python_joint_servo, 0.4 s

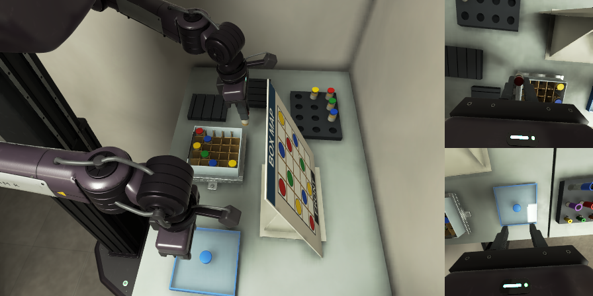R joints -34 -1 1 122 -2 -88 0, 275 -228 142, 0 0 -100, -1 -100 0, 46. L joints -18 15 -24 109 1 -76 27, 359 131 117, 20 0 -98, -1 -100 0, 19. Torso joints 945. Base. Camera 392 -420 708, -11 58 -80, 99 11 -5
right.servo_j([-0.601, -0.020, 0.026, 2.128, -0.030, -1.532, 0.004])
right.gripper.move(0.046)
left.servo_j([-0.314, 0.254, -0.423, 1.905, 0.017, -1.333, 0.465])
left.gripper.move(0.019)
torso.move(0.945)
base.move(0.000, 0.000, 0.000)

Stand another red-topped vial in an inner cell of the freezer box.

left.servo_j([-0.156, 0.360, -0.852, 1.884, 0.236, -1.379, 0.666])
left.gripper.move(0.015)
